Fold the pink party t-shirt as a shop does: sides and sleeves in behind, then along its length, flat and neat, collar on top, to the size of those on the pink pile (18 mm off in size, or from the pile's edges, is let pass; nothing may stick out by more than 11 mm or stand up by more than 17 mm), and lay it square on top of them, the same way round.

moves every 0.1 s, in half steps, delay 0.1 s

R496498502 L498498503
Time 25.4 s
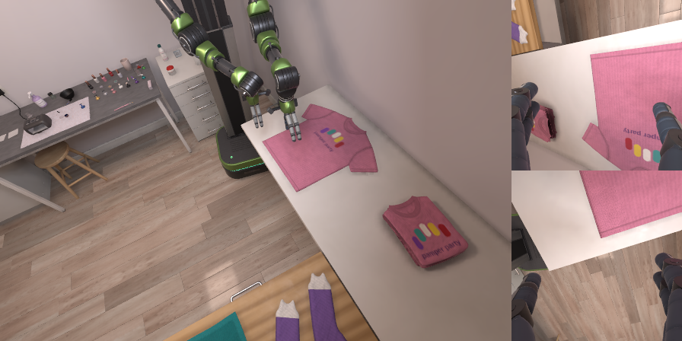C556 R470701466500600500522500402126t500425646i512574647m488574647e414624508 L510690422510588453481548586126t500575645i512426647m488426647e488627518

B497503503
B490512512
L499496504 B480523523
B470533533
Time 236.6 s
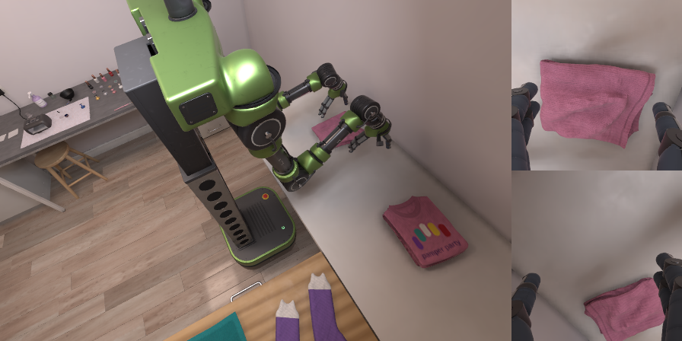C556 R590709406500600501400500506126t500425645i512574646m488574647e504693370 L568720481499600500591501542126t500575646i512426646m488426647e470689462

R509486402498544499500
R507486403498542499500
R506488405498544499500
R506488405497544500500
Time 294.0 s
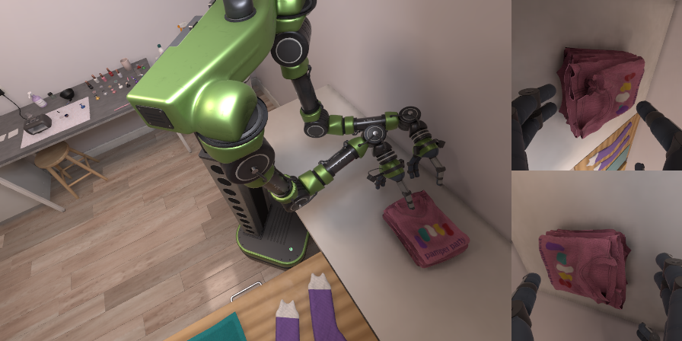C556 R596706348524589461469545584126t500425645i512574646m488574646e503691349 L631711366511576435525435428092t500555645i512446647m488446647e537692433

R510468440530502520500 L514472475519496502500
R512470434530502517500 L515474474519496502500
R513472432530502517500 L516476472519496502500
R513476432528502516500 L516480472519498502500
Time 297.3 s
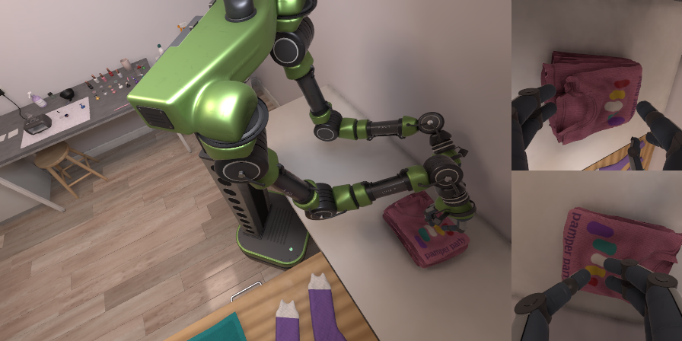C556 R621703318509599489437514576014t500485645i512516646m488516646e524682336 L635705352513589456527454415092t500555645i512446647m488446647e547688424

R526510489497486498500t500506498i500495498m500495498 L497502490
R526508489497486498500t500490504i500506502m500506502 L497502490
R524510491497486498500i500505502m500505502 L499502492501500498500
R526510492498486496500 L499502492
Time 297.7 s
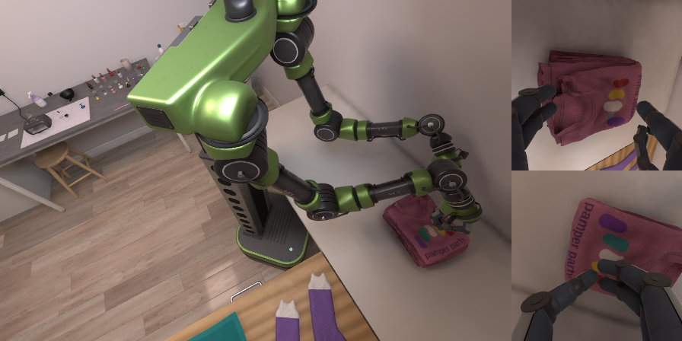C556 R626705317511599488430516570000t500492643i512509644m488510644e525681335 L635706350513589456526454415092t500555645i512446647m488446647e547688423

R525510494498488496500 L500502490
R525508494498488496500 L500502490500502500500
R526508492498488496500 L501502488
R526508492498488496500 L500504490
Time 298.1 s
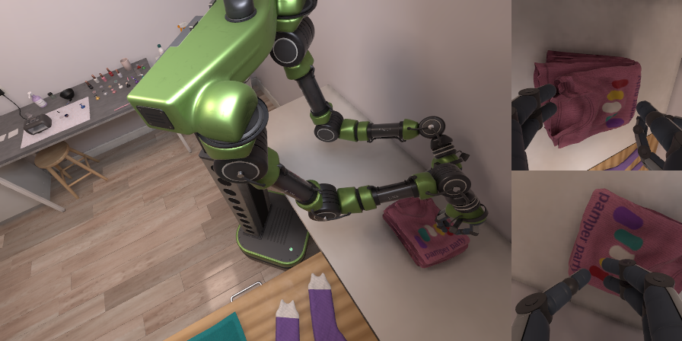C556 R631707315514598488425518564013t500484645i512514647m488515647e527680334 L635706348513589457526455415092t500555645i512446647m488446647e547687422

R526508492498490496500 L500504487
R525510494498490496500 L498506489
R525510494498490496500 L498506489500502500500
R525512494498488496500 L500508490
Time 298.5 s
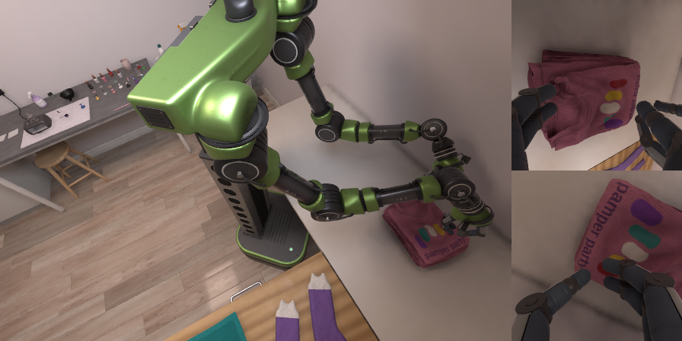C556 R636709314516598488422520559013t500484645i512514647m488515647e529679333 L636707346513589457526455415092t500555645i512446647m488446647e548687421

R525510494500488497500 L501508488
R525512494500488497500 L501510488
R525514494498488496500 L500510490
R522516494498488496500 L500512490500502500500
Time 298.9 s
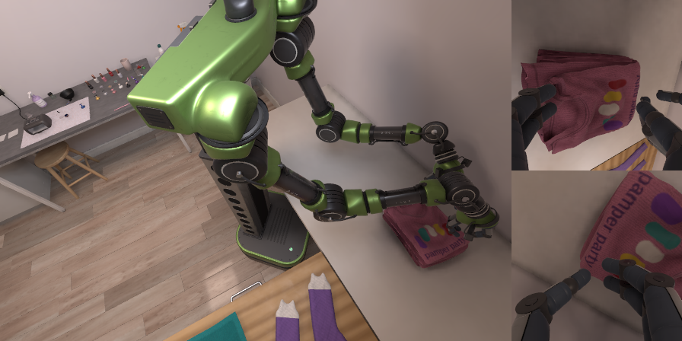C556 R640711313518598488419522554013t500484645i512514647m488515647e531677332 L636709345512589456525455414092t500555645i512446647m488446647e549686421

R519518494498486496500 L500512490
R516520495498484496500 L499514492
R512524497496484495500 L498516493498502499500
R507524498 L498516496
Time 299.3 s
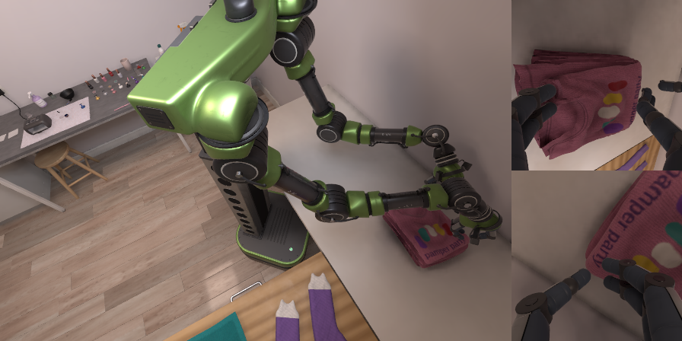C556 R645715312521597489414524546013t500484645i512514647m488515647e532677331 L637712343512589456524455414092t500555645i512446647m488446647e549686420

R500524500500494497500 L498516499
R497518500 L497512500
R497516500 L497508500
L497504500
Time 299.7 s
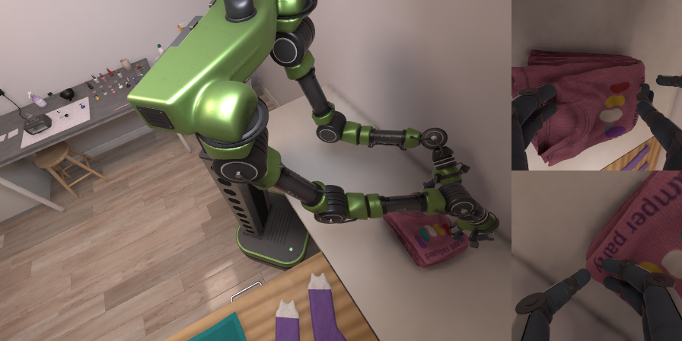C556 R646719311523597489413526541013t500484645i512514647m488515647e531677331 L637715342512589456523454414092t500555645i512446647m488446647e549686420

hold
hold
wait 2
R497502500 L497502500
R497506500 L496506499
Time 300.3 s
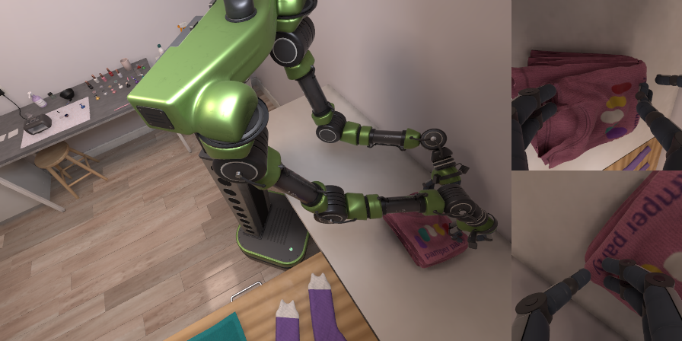C556 R646720311524597489413526541013t500484645i512514647m488515647e531677331 L636715342512589456523454414092t500555645i512446647m488446647e549686420

R497510500 L494510501
R497512500 L494512501
R497512500 L493512502
R497512500 L494512501
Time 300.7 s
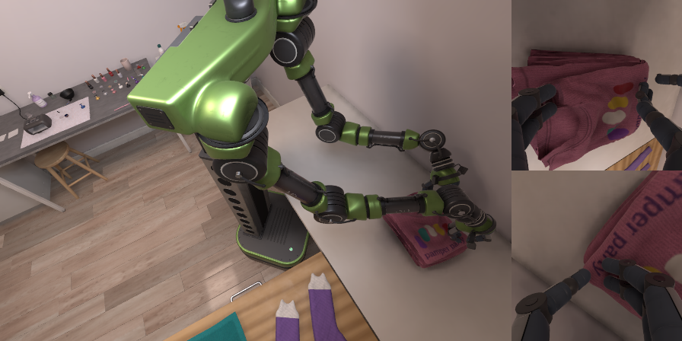C556 R646722311524597489413526541013t500484645i512514647m488515647e531677331 L636717342512589456523454414092t500555645i512446647m488446647e548687420

R497512500 L493512500
R497514500 L494512501
R497514500 L496512502
R497512500 L497512500
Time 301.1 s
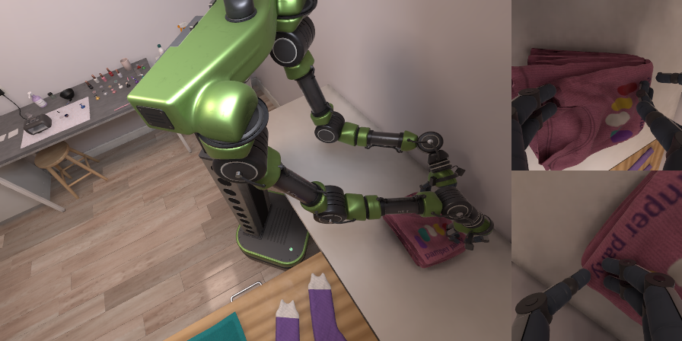C556 R646725311524597489413526541013t500484645i512514647m488515647e530678331 L635719342512589456523454414092t500555645i512446647m488446647e547687421

R500512500 L498512499
R500512500 L498512499
R497512500 L497512500
R497510500 L499510502
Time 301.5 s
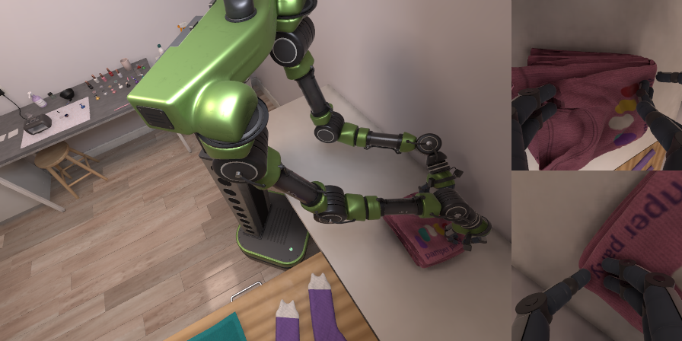C556 R646727311524597489413526541013t500484645i512514647m488515647e531677331 L635722342512589456523454414092t500555645i512446647m488446647e547687421

R497508500 L497508500
R497506500 L497506500
R497506500 L498506499
R497506500
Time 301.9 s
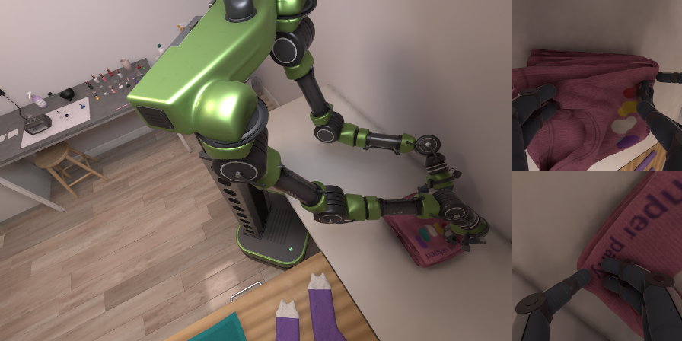C556 R646729311524597489413526541013t500484645i512514646m488515647e530677331 L635723342512589456523454414092t500555645i512446647m488446647e547687421

R497506500 L500504500
hold
R498504499 L499504502
L497502500
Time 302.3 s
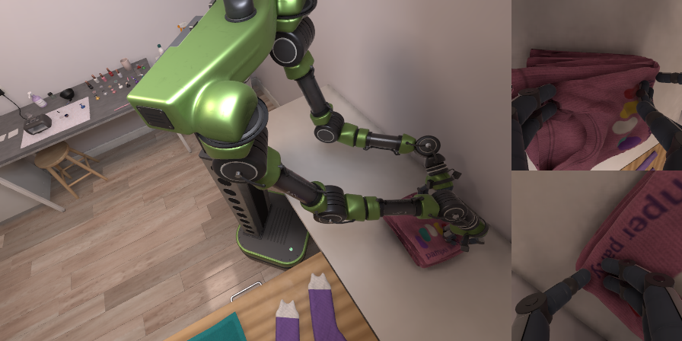C556 R646730311524597489413526541013t500484645i512514646m488514646e530678331 L635724342512589456523454414092t500555645i512446647m488446647e547687421

Lm500499500
Li500499500
Ri500502501
hold
hold
Ri500502501
hold
L499500502
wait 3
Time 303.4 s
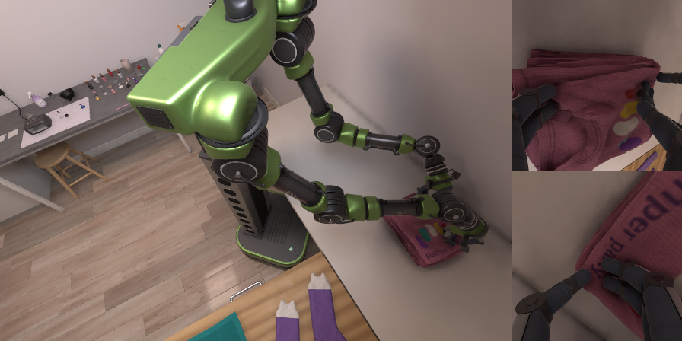C556 R646730311524597489413526541013t500484645i512514647m488514646e531677331 L635725342512589456523454414092t500555645i512446647m488446647e547687421

R497502500
R497504500 L498500499
hold
R499504502i500502500m500501501 L498500499
L497500500
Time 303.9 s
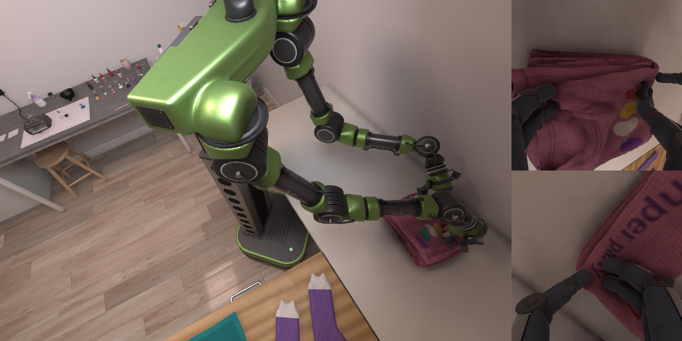C556 R646731311523597489413526541013t500484645i512515647m488514646e530678331 L635725342512589456523454414092t500555645i512446647m488446647e547687421

R499502502
hold
R498500499 L498500503
Ri500501500 L498500506
L498500509
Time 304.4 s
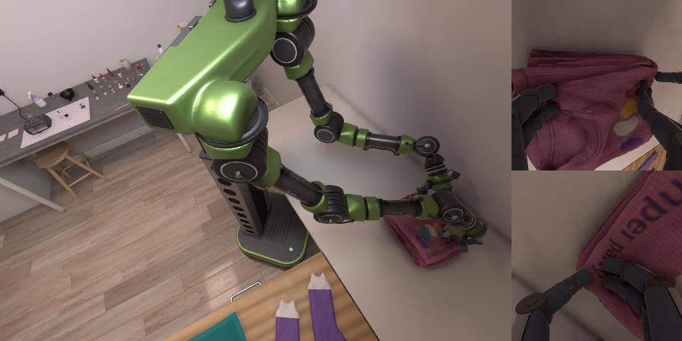C556 R646731311524597489413526541014t500484645i512515647m488515647e531677331 L635725342512589456523454414092t500555645i512446647m488446647e547687421

L499500512
Ri500500501m500500499 L498500513
L498500513
L498500513
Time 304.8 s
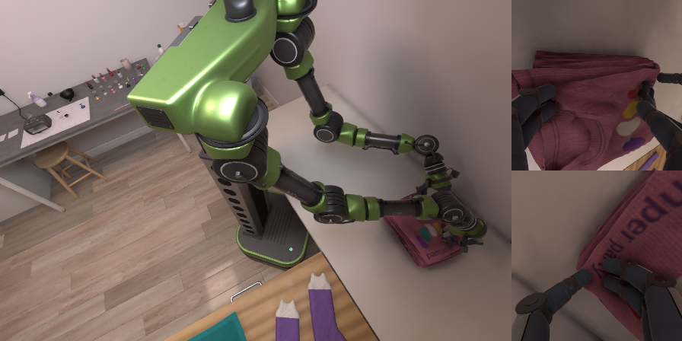C556 R646731311524597489413526541014t500484645i512515646m488515647e531677331 L635726344512589456523454414092t500555645i512446647m488446647e547688422

L499500514
L499498514
L499498514
L498498513
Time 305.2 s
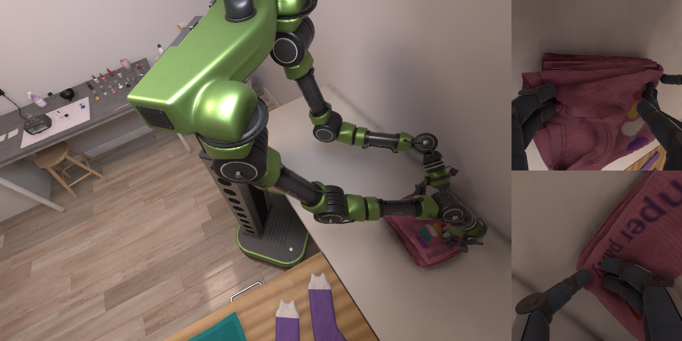C556 R646731311524597489413526541013t500484645i512515647m488515646e531677331 L635726347512589456523454414093t500555645i512446647m488446647e546688423

Rm500500501 L499500512
L497498510
L498498509
Ri500500499 L498498509
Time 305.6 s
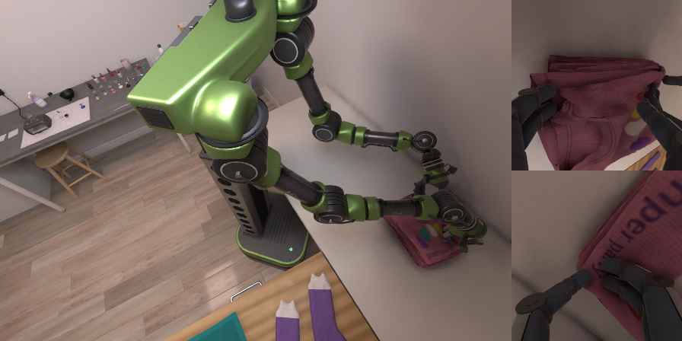C556 R646731311524597489413526541013t500484645i512515647m488515647e531677331 L635726349512589456523454414093t500555645i512446647m488446647e545688424

hold
hold
Ri500501500
Rm500501500
Ri500501501
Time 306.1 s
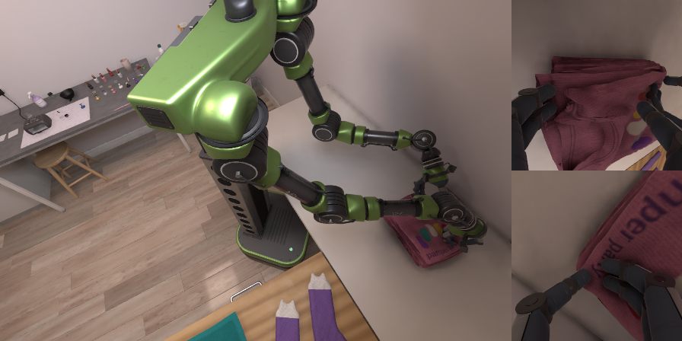C556 R646731311524597489413526541013t500484645i512515647m488515647e531677331 L635726350512589456523454414093t500555645i512446647m488446647e545689424

hold
Ri500501501
hold
R497500500
R497502500
hold
R500504500
hold
R500504500
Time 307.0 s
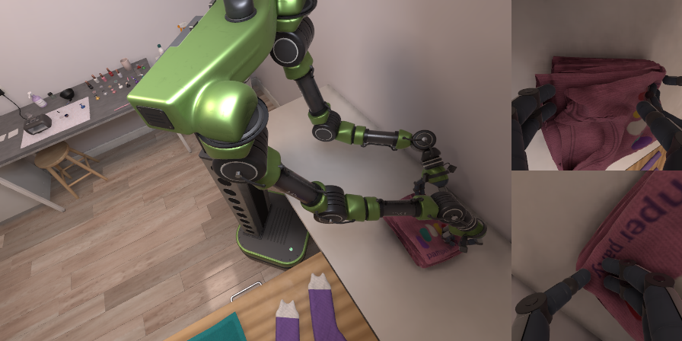C556 R646732311524597489413526541013t500484645i512515647m488515647e531677331 L635726350512589456523454414093t500555645i512446647m488446647e545689424

R498504499
hold
R498502499
R498502499
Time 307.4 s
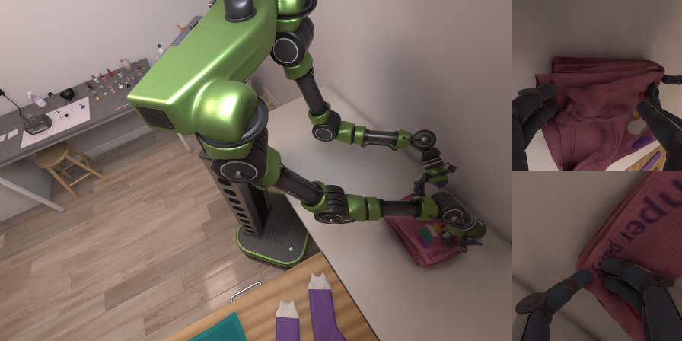C556 R646733311524597489413526541013t500484645i512514647m488515647e531677331 L635726350512589456523454414093t500555645i512446647m488446647e545689424

R498502499
R498502499i500502500
R500502500
R500502500
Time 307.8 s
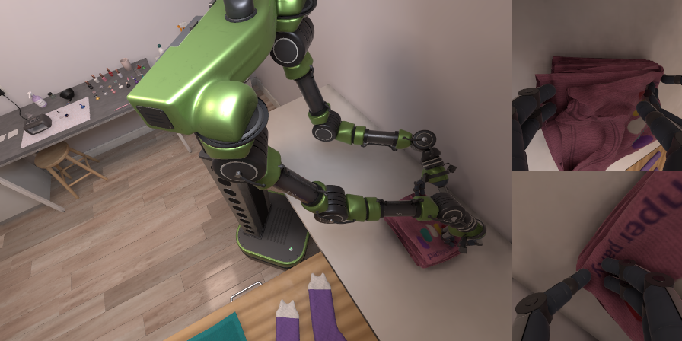C556 R646733311524597489413526541013t500484645i512514646m488515647e531677331 L635726350512589456523454414093t500555645i512446647m488446647e545689424

R500502500
R497502500
R497502500i500501501
R497504500
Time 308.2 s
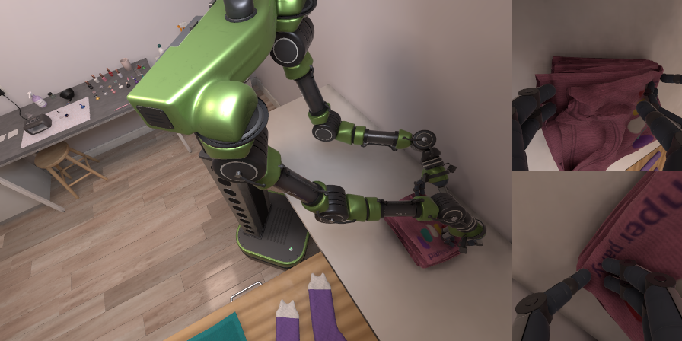C556 R646734311524597489413526541013t500484645i512515646m488515647e531677331 L636726350512589456523454414093t500555645i512446647m488446647e545689424

hold
R500502500
hold
Ri500502501
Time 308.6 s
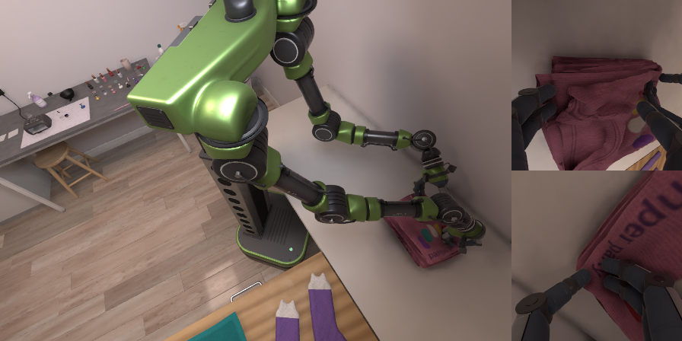C556 R646734311524597489413526541013t500484645i512514647m488515647e531677331 L635726350512589456523454414093t500555645i512446647m488446647e545689424

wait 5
R497492500 L497494500
R497484500m500500499 L497488500
R497472500 L497480500
R496462499i500501500 L497474500501500498500
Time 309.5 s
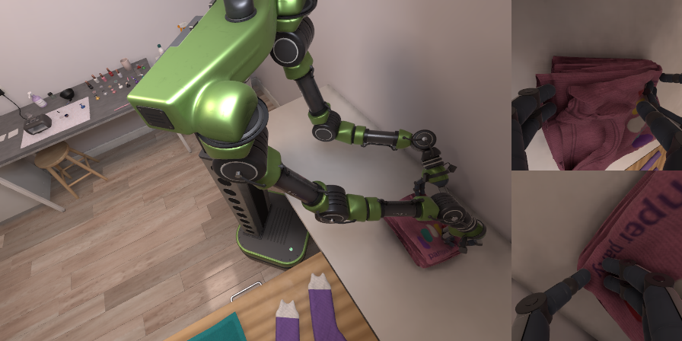C556 R646733311524597489413526541013t500484645i512515647m488515647e531677331 L635725350512589456523454414093t500555645i512446647m488446647e545689424

R496452499m500500501 L498468499
R494446501i500500499m500500501 L498464499
R492444501499500502500 L498460499
R489444502499504502500i500499500 L498458499502502501500
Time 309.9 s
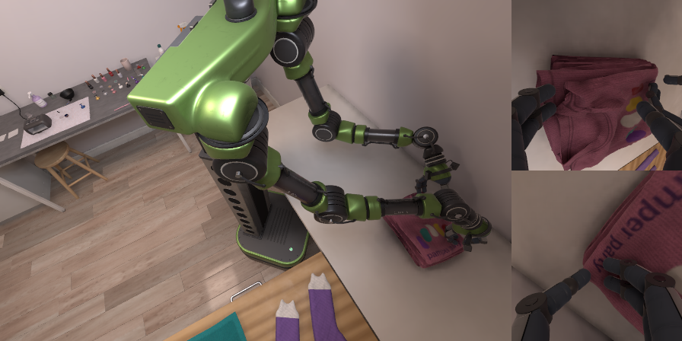C556 R646727311524597489413526541014t500484645i512516647m488515646e531677331 L635721350512589456523455414093t500555645i512445647m488446647e545689424

R482446501502510504500 L500456497
R474448501504518505500 L500458497
R468454499504520505500 L501462496
R461460498504522505500 L501466496
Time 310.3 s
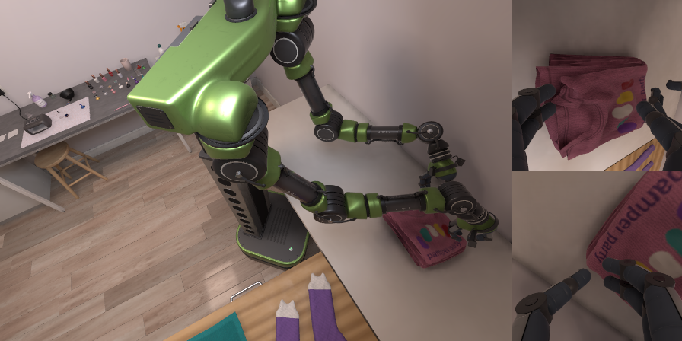C556 R643717311521597489414524546013t500484645i512515647m488515647e530678331 L636713349511589457523455413093t500555645i512445647m488446647e547688423

R455466497504520505500 L502468497
R451470496502520507500 L504470495
R454474495502516507500 L502474494
R456478495504514505500 L501480496
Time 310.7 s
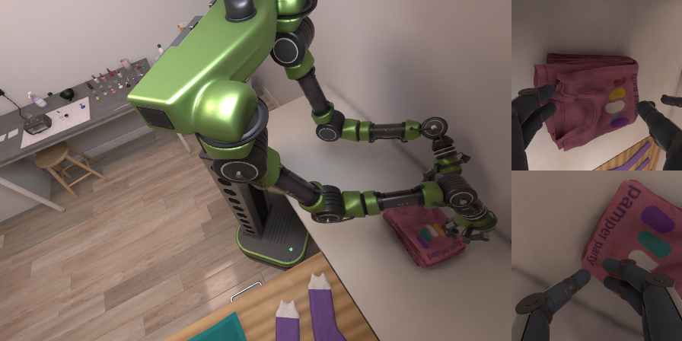C556 R636711311517598488420521556013t500484645i512515647m488515647e528679332 L636708349511589457523455414093t500555645i512445647m488446647e549687422

R464484495502512504500 L500484497
R472488497 L500486497
R483492500500506503500
hold
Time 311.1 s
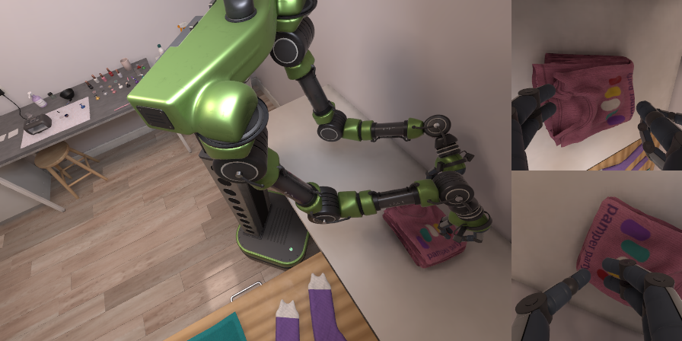C556 R630708310514598489424518562013t500484645i512515647m488515647e526681332 L637705348511589457523455413093t500555645i512445647m488446647e550686421

hold
hold
R493498502498502496500 L498500499498500499500t500496500i500504500m500504500
R489498504496502495500 L498500499496498499500t500488500i500512500m500512500
